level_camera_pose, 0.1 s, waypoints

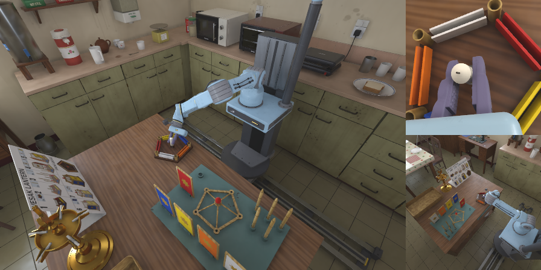R -215 783 786, -36 58 -73, -90 0 44, 16. Base. Camera 843, -2 69 73, 100 3 0
R446696446464558427410500544016 B500500500

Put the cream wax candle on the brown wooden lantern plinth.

R446696445464558427410500544000
